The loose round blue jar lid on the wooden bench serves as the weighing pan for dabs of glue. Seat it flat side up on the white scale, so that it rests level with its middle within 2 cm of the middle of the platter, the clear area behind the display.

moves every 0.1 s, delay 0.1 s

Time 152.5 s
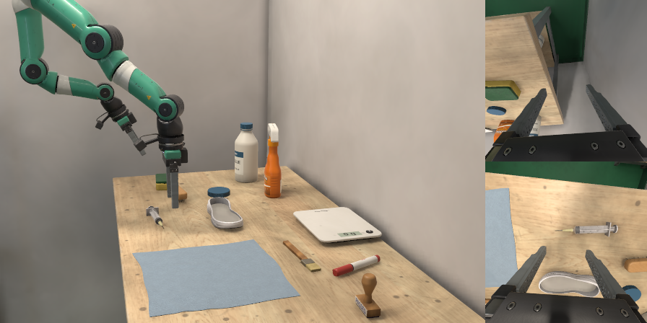C515 R452624593500600500475500597080e410519602 L408623732546588512475500597080e324547710

hold
B503498495
B510491484
B521482467
B531472450
B540464437
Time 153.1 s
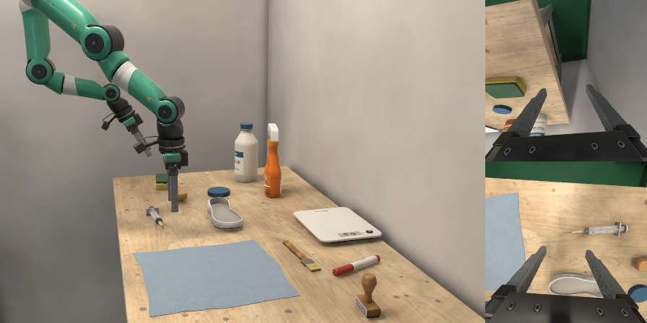C515 R454624584500600500480500598080e411519597 L418623725547588509481500598080e330547708

B545458428
B547456424
B546457424
B543460429
B538465438
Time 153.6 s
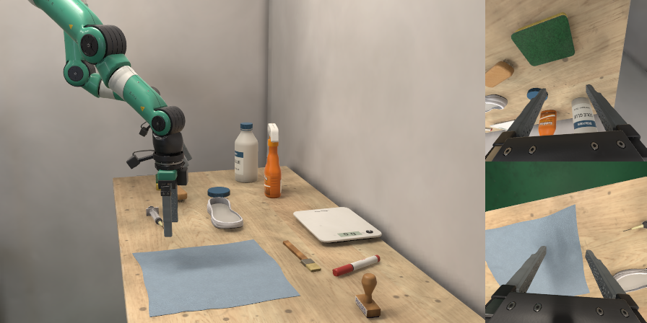C515 R457624542500600500505500600080e418519567 L457623687548588497505500600080e366547694

B530472451
B520481467
B509491484
hold
hold
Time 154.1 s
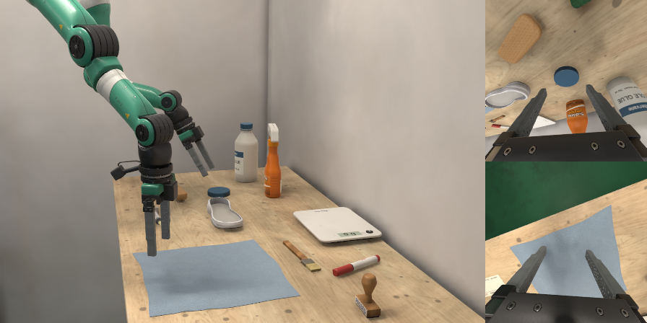C515 R454624520500600500518500598080e419519546 L472623664547588491518500598080e387547680

hold
hold
hold
L507511498501500503500
L514524497501500506500
L521537495502500509500
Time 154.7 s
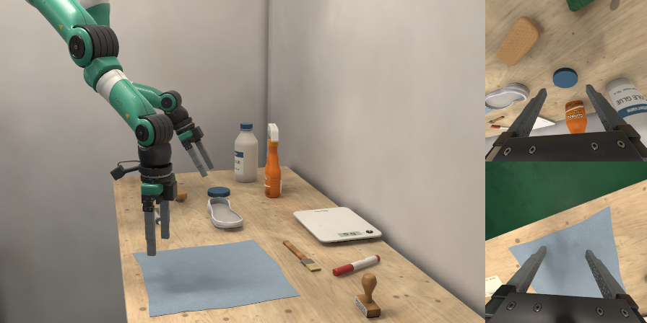C515 R453624521500600500518500598080e419519547 L472624665546588492518500598080e387547681

L522542495501501509500
L518536496
L512526497
L505514499
L501507500501500501500
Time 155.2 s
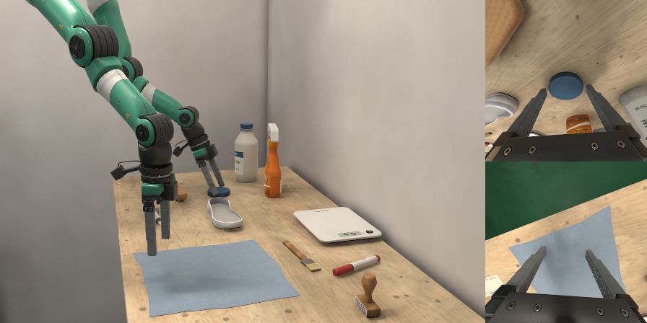C515 R454624521500600500518500598080e419519547 L480639663538592492519500598080e408545677

hold
L500500500500500500485
L500500500500500500500
hold
L500500500
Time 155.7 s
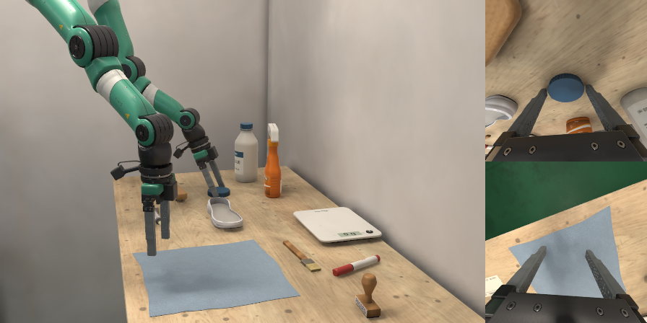C515 R453624521500600500518500598080e419519547 L480639663538592493519500598072e410544676

hold
hold
L500500500500500500493
L500500500500500500504
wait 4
L502485499500499499500
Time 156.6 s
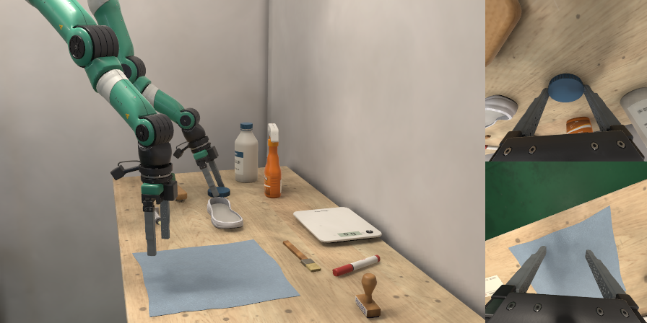C515 R453624521500600500518500598080e419519547 L480639663538592493519500598070e410544676

L504470497499499498500
L510457492499499497500
L514455488499500497500
L513467489
L508482493
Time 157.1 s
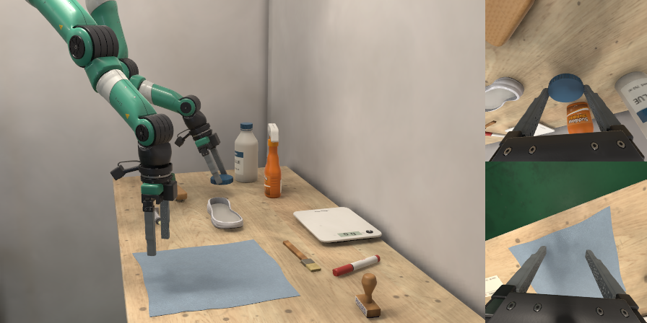C515 R453624521500600500518500598080e419519547 L484627661540591492518500598070e404546677

L503494498500500499500
hold
hold
hold
B502499500
B508495499
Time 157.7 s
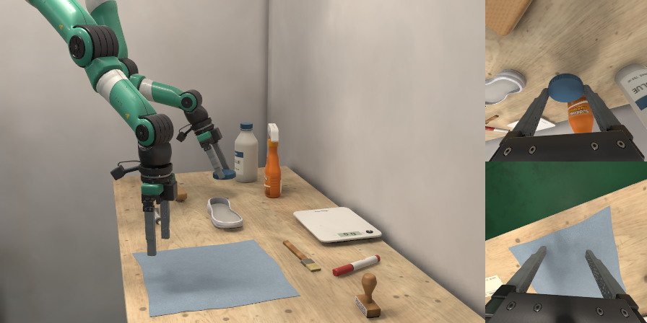C515 R453624521500600500518500598080e419519547 L485624660542591492518500598070e404546677

B517490497
L501500499 B528484496
B538478494
B546473493
B552469492
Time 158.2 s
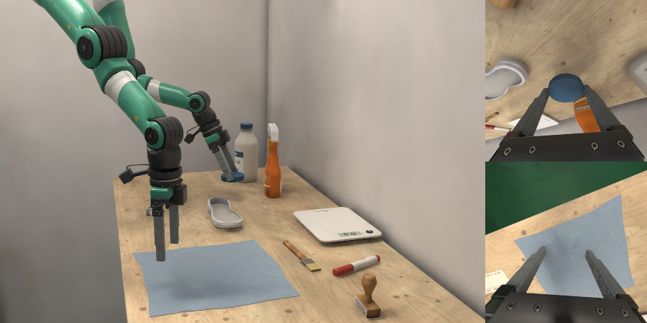C515 R461624513500600500519500598080e426519539 L494624652541591492519500598070e413546669

B557466491
B561464491
B563463490
B564462490
B562463490
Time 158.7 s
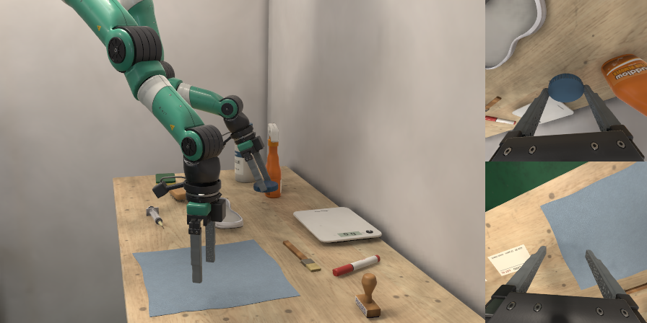C515 R482624489500600500522500598080e448519516 L519624626541591491522500598070e439546647

B559465491
B554468492
B549471493
B541476494
B533481495
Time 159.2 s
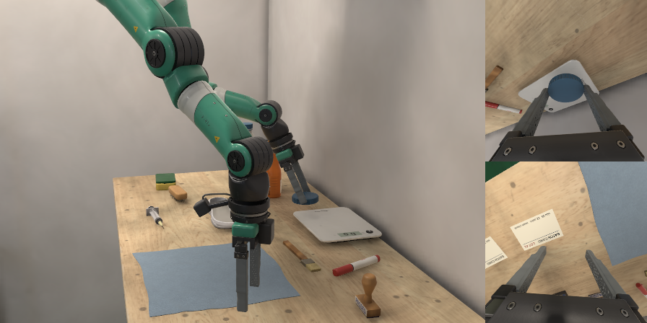C515 R503624464500600500525500597080e470519492 L544624600541591489525500597070e464546623

B523486496
B514492497
hold
hold
hold
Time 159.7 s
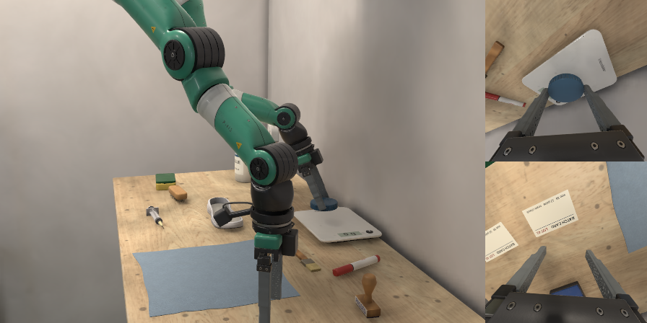C515 R510624454500600500526500597080e478519483 L553624590541591489526500597070e474546614

hold
hold
L508506505500499501500
L516513510501498502500
L522521513501497503500
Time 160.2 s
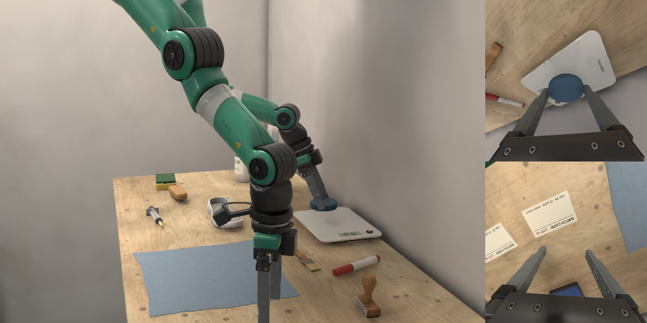C515 R510624455500600500526500597080e477519483 L554625591540591489526500597070e474546614

L520525512501498503500
L513524509501498503500
L507519505
L503512502
L501507501500500500510
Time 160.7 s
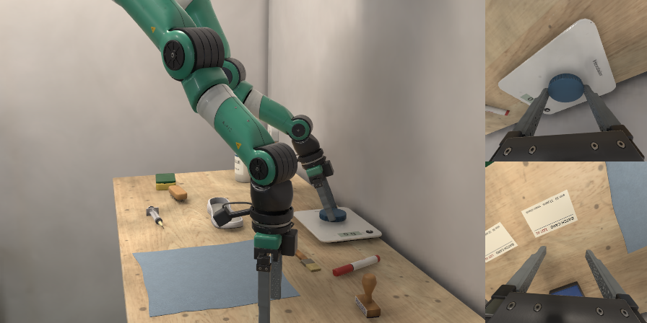C515 R510624454500600500526500597080e477519483 L560634595537592491523500597070e488541612

L500504500
hold
hold
hold
hold
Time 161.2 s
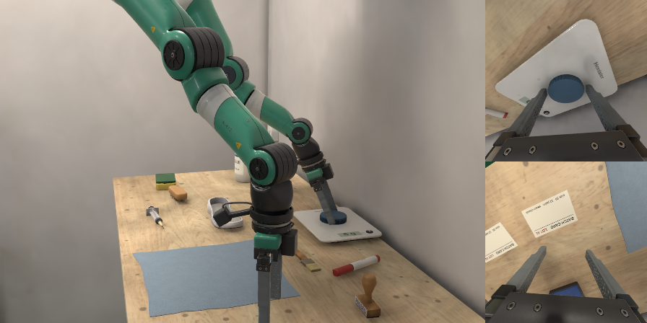C515 R510624454500600500526500597080e477519483 L560635595537592491523500597080e491540611

L496490501500500499500
L490480503499500497500
L479468505499500494500
L469462507498500492500
L465464508498500491500
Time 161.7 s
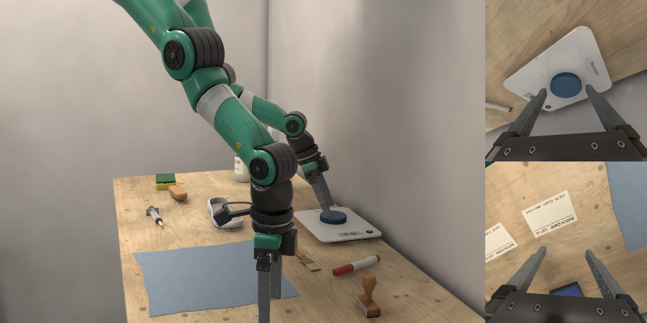C515 R510624455500600500526500597080e477519483 L557629596541591490523500597080e482544613

L465471508498500493500
L476482506499500495500
L487491503
hold
hold
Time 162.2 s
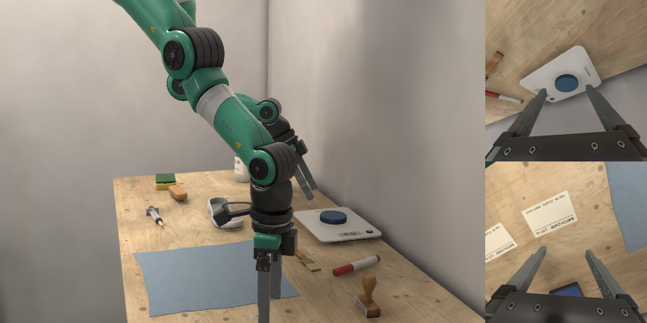C515 R510624454500600500526500597080e477519483 L546619598548587489523500597080e460547618

hold
hold
hold
hold
hold
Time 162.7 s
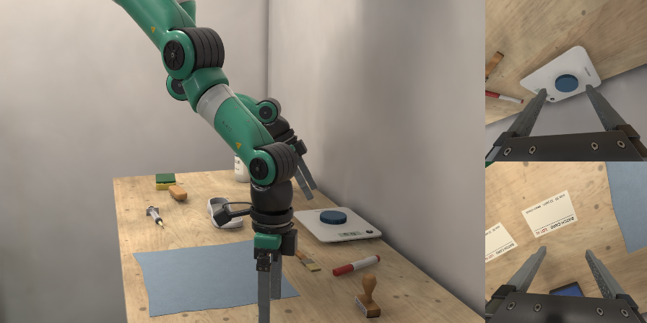C515 R510624454500600500526500597080e477519483 L546619598548587489523500597080e460547618

hold
hold
hold
hold
hold
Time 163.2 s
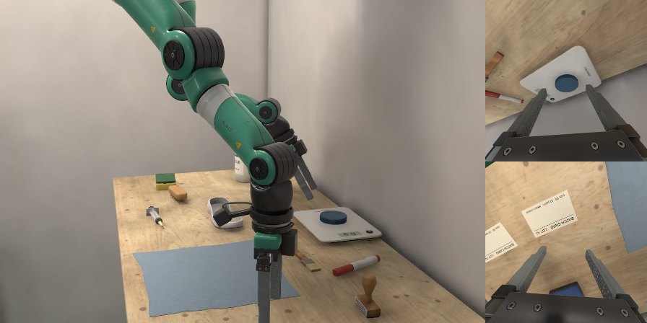C515 R510624454500600500526500597080e477519483 L546619598548587489523500597080e460547618

done
